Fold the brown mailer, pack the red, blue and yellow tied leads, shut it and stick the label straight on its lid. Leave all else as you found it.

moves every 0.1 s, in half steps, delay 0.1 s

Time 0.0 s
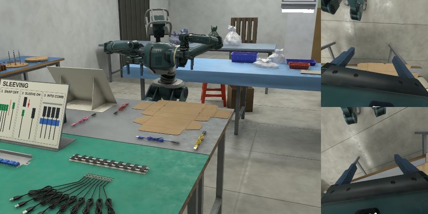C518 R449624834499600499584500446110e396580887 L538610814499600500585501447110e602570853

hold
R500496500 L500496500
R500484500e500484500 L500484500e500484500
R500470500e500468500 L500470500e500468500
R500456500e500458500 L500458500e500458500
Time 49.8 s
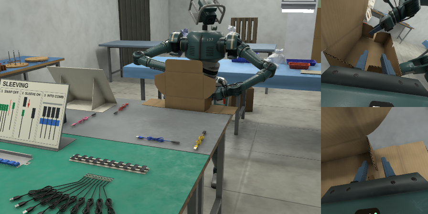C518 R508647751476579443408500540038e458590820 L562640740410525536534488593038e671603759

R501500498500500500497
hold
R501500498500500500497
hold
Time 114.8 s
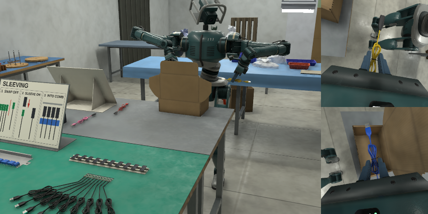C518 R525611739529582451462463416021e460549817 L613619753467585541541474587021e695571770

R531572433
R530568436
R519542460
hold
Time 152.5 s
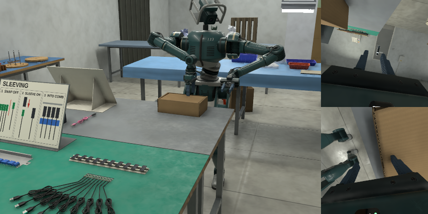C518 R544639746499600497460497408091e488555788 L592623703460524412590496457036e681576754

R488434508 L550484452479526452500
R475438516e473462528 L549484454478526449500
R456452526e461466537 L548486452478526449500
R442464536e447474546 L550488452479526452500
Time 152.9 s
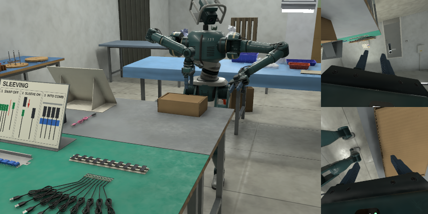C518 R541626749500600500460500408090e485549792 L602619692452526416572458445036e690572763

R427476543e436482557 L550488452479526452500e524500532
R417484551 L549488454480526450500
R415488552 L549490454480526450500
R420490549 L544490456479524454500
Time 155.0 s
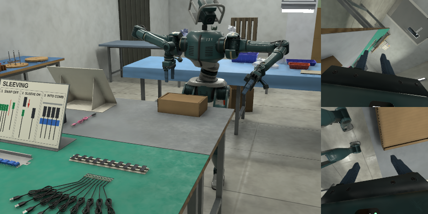C518 R509620766500600500458500409090e460545817 L610615675442535426520418446036e692569768

B523477460
B527473453
B530469447
B533466443
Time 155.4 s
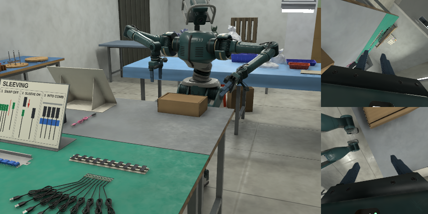C518 R486620770500600500447500415090e444545826 L573615667433535434513418444036e669569750

B534464439
B536462435
B537461434
B537461435
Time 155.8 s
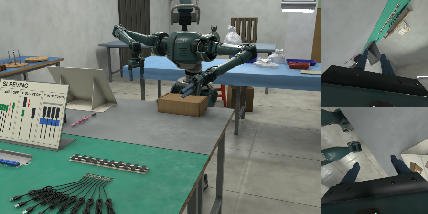C518 R452620782500600500432500427090e422545845 L518615665422535448501418442036e629569728

B537461434
B536463437
B535464439
B532466443
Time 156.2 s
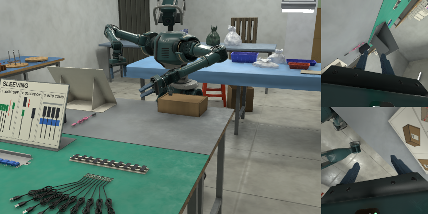C518 R416620804500600500417500444090e400545875 L456615674413535466489418443036e572569711

B529470449
B526474455
B522478462
B518482469
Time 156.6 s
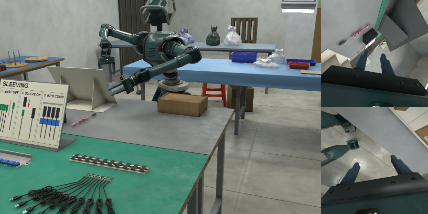C518 R398620820500600500411500455090e392545890 L421615687409535478482418445036e544569709

B513487477
B508492486
B503497494
hold
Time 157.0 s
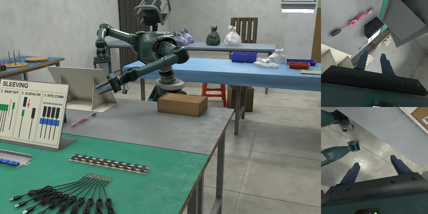C518 R391620828500600500408500460090e388545901 L405615694408535483478418447036e526569709

hold
hold
R500500500
hold
hold
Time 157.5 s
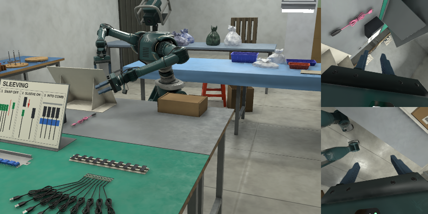C518 R391620828500600500408500460090e388545901 L405615694408535483478418447036e526569708

L454506492495500502500
L409514486490500503500
L390522487490502503500
L390516487490502505500
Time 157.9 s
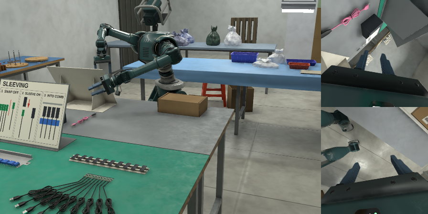C518 R391620828500600500408500460090e388545901 L390618692407533482479415451036e510571706

L392516488490500505500
L399516486490500505500
L437510492
L480504497
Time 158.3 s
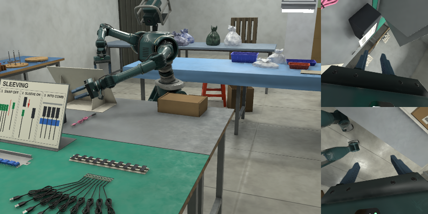C518 R391620828500600500408500460090e388545901 L370622689406529481481412456036e494577707

hold
hold
hold
hold
hold
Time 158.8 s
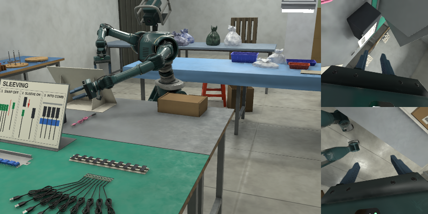C518 R391620828500600500408500460090e388545901 L370622689406529481482412457036e491579708

hold
hold
hold
L501500498
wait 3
L499522508487500506500e499532504
L499540515474502512500e503566510
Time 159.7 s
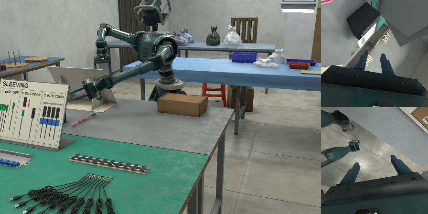C518 R391620828500600500408500460090e388545901 L370623689406527479483410460036e491581708

L498548516470502512500e507580515
L499546515469500514500e501576520
L494544515472500513500e492566523
L488538510477502511500
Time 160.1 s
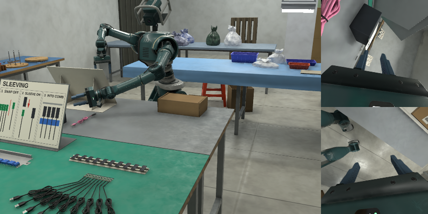C518 R391620828500600500408500460090e388545901 L369633692404513475492402481036e491597712

L477534504482502508500
L470526502486500508500
L461516496492500505500
L456512492496500500500
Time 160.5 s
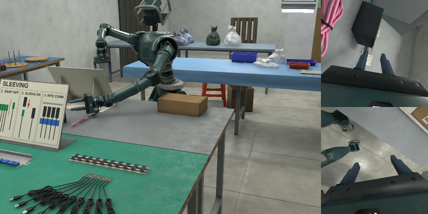C518 R391620828500600500408500460090e388545901 L364639693403506475497400491036e485603716

L453504489498500499500
L459502491
L475500493500500500500
hold
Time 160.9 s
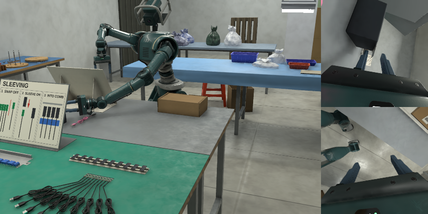C518 R391620828500600500408500460090e388545901 L355641691403505475497400492036e473604722

R500500500
L502500501500500500464
L500500500
hold
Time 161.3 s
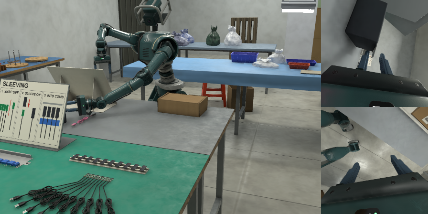C518 R391620828500600500408500460090e388545901 L355641690403505475497400492021e473604722

hold
hold
hold
hold
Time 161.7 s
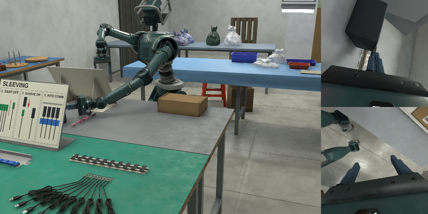C518 R391620828500600500408500460090e388545901 L355641690403505475497400492000e473603722

hold
R500500500500472500500 L518476502503500499500
R501500498500442500500 L538450508505500498500
R503498499500430500500 L553434511505500498500
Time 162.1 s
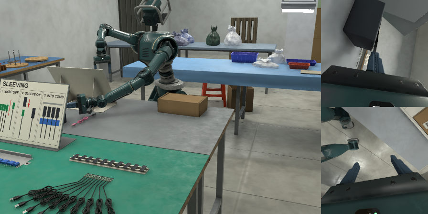C518 R391620828500600500415500447090e387546901 L357637691403506475496401491000e475603721

R503498499500432500500 L550430514505502498500e568460459
R501500498500432500500 L544422514503504497500e561436461
R501500498500432500490 L538412512504508495500
R501500498500432500500e498504499 L524400509506512496500
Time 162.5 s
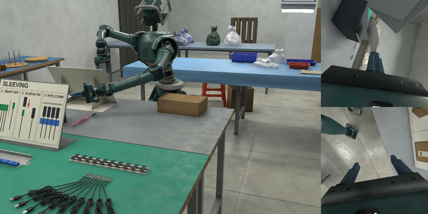C518 R391620828500600500453500412090e387548901 L367621694403509478494401488000e491594711

R501500498500432500500 L511394506506514496500
R501500498500430500500 L504390506504516495500
R501500498500430500500 L502388505504518495500
R503500499498432499500e500504500 L500386504505518493500
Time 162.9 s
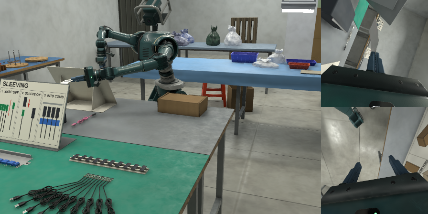C518 R391620827500600500510500400080e386550901 L370594696401513491488402485000e498573707

R503500499498438499500 L500386504505516493500
R500500500500460500500 L504392512506516496500
L511406523506518496500
L520428544504518495500
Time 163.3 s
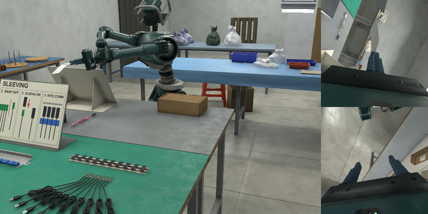C518 R392620827500600500539500408080e386551901 L371571699402517505482403482000e499556708

L530450564504516495500
L539472585506516496500
L544488599506518496500
L549496605504518495500
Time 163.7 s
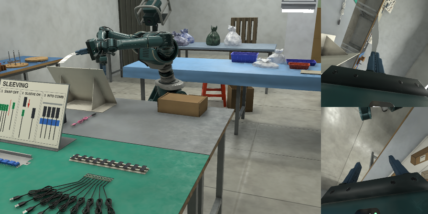C518 R392620827500600500539500408080e386551901 L379564716404520518476405481000e507548710

L550500608504518495500
L549506610506518496500
L548514607506518496500
L550520608504518495500
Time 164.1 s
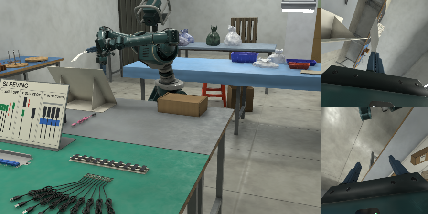C518 R392620827500600500539500408080e386551901 L389565737407523529471406481000e513545711

L549524605504518495500
L549528605504518495500
L545528598506518496500
L535520573504514495500
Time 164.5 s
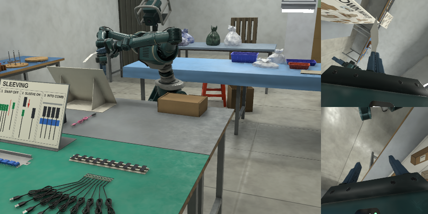C518 R392620827500600500539500408080e386551901 L399570760413525542466408483000e517543712

L520510544501508496500
L515506529501506498500
L514508526501506498500
L515508529501506498500e498508493
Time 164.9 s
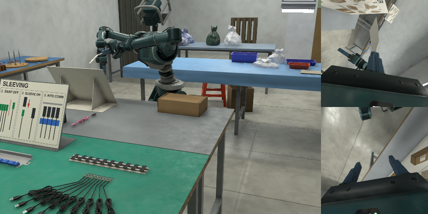C518 R392620827500600500539500408080e386551901 L404573769416526548463409483000e517543712

L514510531503506499500e496530488
L514510531e498546482
L514510531503504499500e495550483
L511506523e496538488
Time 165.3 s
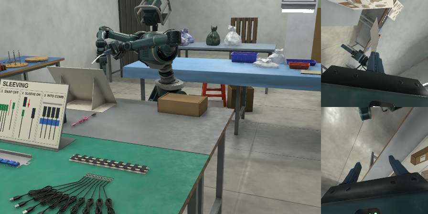C518 R392620827500600500539500408080e386551901 L406574774418526551461409484000e516546711

hold
hold
hold
L500500500 B499501501
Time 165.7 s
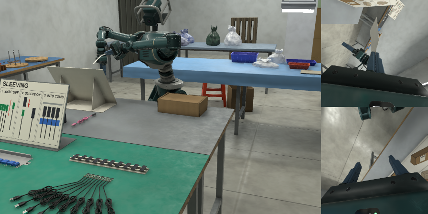C518 R392620827500600500539500408080e386551901 L407575776418526551461409483000e516551709

B496503506
B491508514
B486513523
B481517532
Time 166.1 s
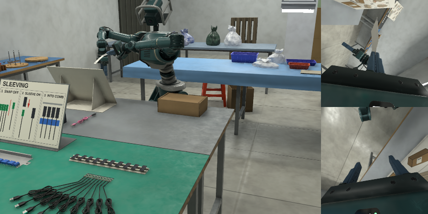C518 R397620822500600500542500409080e388551895 L414575772416526548462409482000e526551709

B476521540
B471525547
B467528553
B464530557
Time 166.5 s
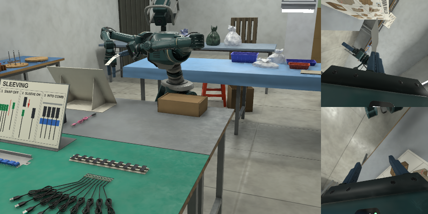C518 R413620807500600500553500415080e394551881 L436575759411526537464409478000e549551709

B461532561
B459533564
B458534566
B458534567
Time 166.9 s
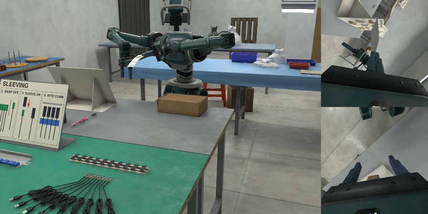C518 R447620784500600500570500428080e415551851 L480575743405526518470409470000e606551720

B459534566
B460533564
B462531561
B465529556
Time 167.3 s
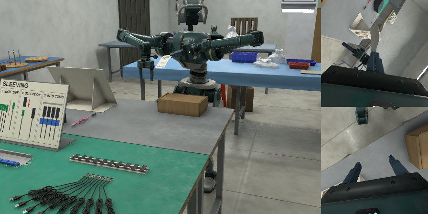C518 R481620771500600500582500443080e436551830 L522575737403526499476409465000e649551739

B468526551
B472523544
B477520537
B483516529
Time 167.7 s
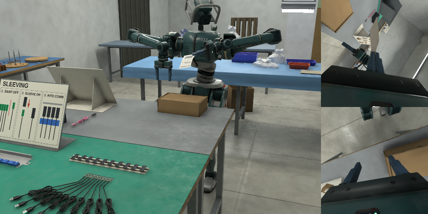C518 R504620766500600500589500454080e451551820 L549575737404526487481409462000e672551754

B488511521
B493506512
hold
hold
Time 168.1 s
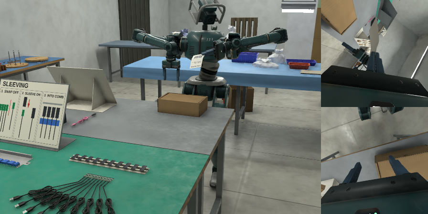C518 R514620765500600500591500459080e460551815 L561575739405526481483409461000e685551763

hold
hold
hold
R510490478 L489522496497500501500
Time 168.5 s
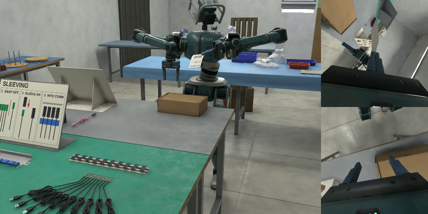C518 R514620765500600500591500459080e459551815 L560575738405526481483409461000e685551763

R519478454 L479544492496500500500e485550467
R523474443 L478552485497500501500
R523474443 L477550487495500502500
R524472441500498500500 L474554488494500504500
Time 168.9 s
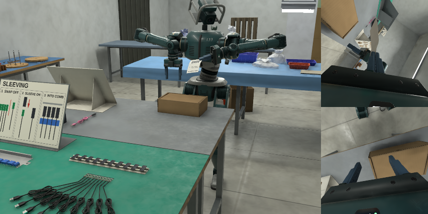C518 R518616755500600500591500459080e464549809 L556583736405525481484408464000e682559758

R528470436 L473560486494500504500
R530468430 L471566485493500502500
R532466424498500499500 L467570486493500502500
R534462419 L463574484492500504500
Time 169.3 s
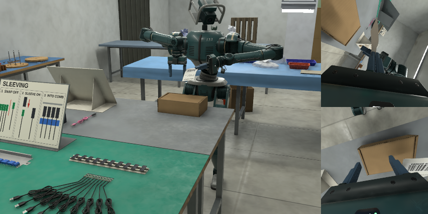C518 R523609741499600501591501459080e474548800 L550597733405522479486406469000e677574752

R538458414498498499500 L460580481492500505500
R534470430 L458580480492498505500
R516486463 L460584481492498504500
L469568486492498504500
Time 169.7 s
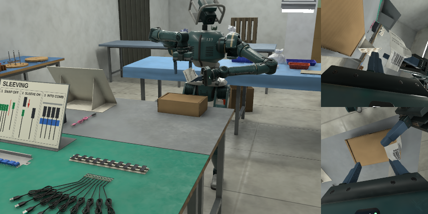C518 R531601725500600500592500460080e490548789 L541614729404517477489404474000e669596751

R498500499 L483536494
hold
hold
hold
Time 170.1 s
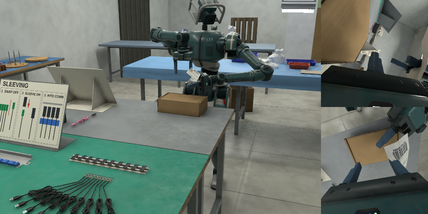C518 R531601724500600500592500460080e491548789 L538621727404516476490403476000e664607753

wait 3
L498500499
hold
hold
L500498500
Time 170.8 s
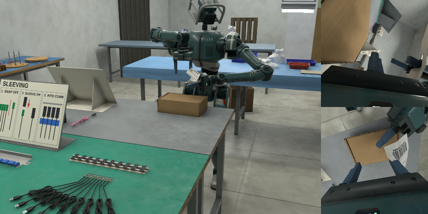C518 R531601724500600500592500460080e491548789 L538621727404516476490403476000e664607753

hold
R497500501
R473504505502502494500
R443506509502506490500
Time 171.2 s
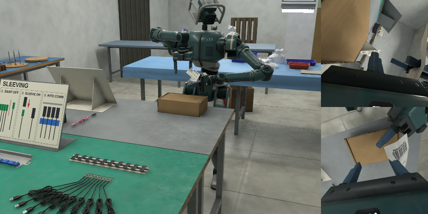C518 R530601725500600500592500460080e491548789 L538621727404516476490403476000e664607753

R428506510501508485500e441508532
R430506510501506485500e446508531
R436512511502506488500
R441520510502508488500 L500500500500500500513
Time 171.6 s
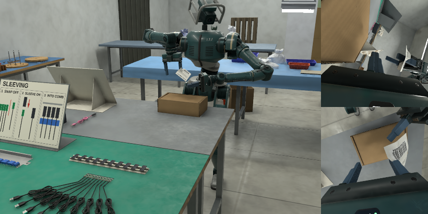C518 R515603727510599501589491456080e480550795 L538621727404516476490403476000e664607753

R454532509501508485500 L500496500
R468544507501506485500 L500490500500500500525
R483556505503506486500 L500488500
R495566502502508488500 L500488500500500500520e501498498
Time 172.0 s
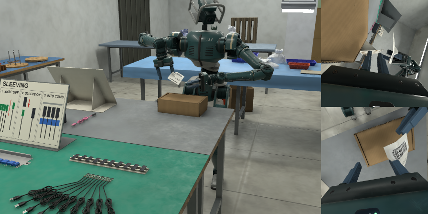C518 R506611729521598501585482451080e471556799 L538620727404516476490403476022e664606753

R499572502500508487500 L500488500e501498498
R499572502500506487500 L500488500500500500516e501498498
R499544502501504492500 L500488500e500498500
R500516500 L500488500e500498500
